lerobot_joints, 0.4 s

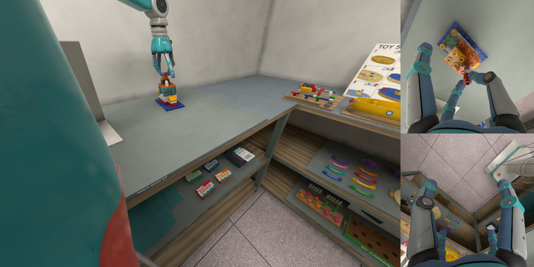R joints 72 73 -47 99 -83 107 133, 455 -360 299, 0 0 -100, 1 100 0, 126, tips 0 -73 123, 72 0 123, 0 72 123, -72 0 123. L joints 62 94 -78 71 -72 75 -16, 404 658 163, 1 -1 -100, 100 -8 1, 11, tips 0 12 123, 79 0 120, 0 -13 123, -79 0 120. Torso joints 464. Base. Head 52 34. Camera 131 69 275, 51 65 -57, 78 -62 0
{"right_j1.pos": 72.1, "right_j2.pos": 72.8, "right_j3.pos": -46.8, "right_j4.pos": 98.6, "right_j5.pos": -83.2, "right_j6.pos": 107.3, "right_j7.pos": 133.4, "right_grip.pos": 100, "right_thumb_x.pos": 0.0, "right_thumb_y.pos": -72.6, "right_thumb_z.pos": 123.2, "right_index_x.pos": 72.4, "right_index_y.pos": 0.0, "right_index_z.pos": 123.3, "right_middle_x.pos": 0.0, "right_middle_y.pos": 72.5, "right_middle_z.pos": 123.2, "right_ring_x.pos": -72.5, "right_ring_y.pos": 0.0, "right_ring_z.pos": 123.2, "left_j1.pos": 62.5, "left_j2.pos": 94.5, "left_j3.pos": -78.4, "left_j4.pos": 70.8, "left_j5.pos": -72.2, "left_j6.pos": 74.8, "left_j7.pos": -16.5, "left_grip.pos": 9, "left_thumb_x.pos": 0.0, "left_thumb_y.pos": 11.8, "left_thumb_z.pos": 123.4, "left_index_x.pos": 78.9, "left_index_y.pos": 0.0, "left_index_z.pos": 120.2, "left_middle_x.pos": 0.0, "left_middle_y.pos": -12.7, "left_middle_z.pos": 123.2, "left_ring_x.pos": -79.3, "left_ring_y.pos": 0.0, "left_ring_z.pos": 120.2, "t1.pos": 464.1, "forward.pos": 0.0, "left.pos": 0.0, "turn_left.pos": 0.0, "pan.pos": 51.6, "tilt.pos": 34.5}

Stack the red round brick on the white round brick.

{"right_j1.pos": 72.1, "right_j2.pos": 72.8, "right_j3.pos": -46.8, "right_j4.pos": 98.5, "right_j5.pos": -83.3, "right_j6.pos": 107.3, "right_j7.pos": 133.4, "right_grip.pos": 100, "right_thumb_x.pos": 0.0, "right_thumb_y.pos": -72.5, "right_thumb_z.pos": 123.2, "right_index_x.pos": 72.3, "right_index_y.pos": 0.0, "right_index_z.pos": 123.3, "right_middle_x.pos": 0.0, "right_middle_y.pos": 72.3, "right_middle_z.pos": 123.3, "right_ring_x.pos": -72.3, "right_ring_y.pos": 0.0, "right_ring_z.pos": 123.3, "left_j1.pos": 61.6, "left_j2.pos": 94.3, "left_j3.pos": -78.5, "left_j4.pos": 70.9, "left_j5.pos": -71.7, "left_j6.pos": 73.5, "left_j7.pos": -16.6, "left_grip.pos": 0, "left_thumb_x.pos": 0.0, "left_thumb_y.pos": 4.8, "left_thumb_z.pos": 119.4, "left_index_x.pos": 78.6, "left_index_y.pos": 0.0, "left_index_z.pos": 120.3, "left_middle_x.pos": 0.0, "left_middle_y.pos": -3.6, "left_middle_z.pos": 118.3, "left_ring_x.pos": -79.2, "left_ring_y.pos": 0.0, "left_ring_z.pos": 120.2, "t1.pos": 464.2, "forward.pos": -0.1, "left.pos": 0.0, "turn_left.pos": 0.0, "pan.pos": 51.5, "tilt.pos": 34.5}
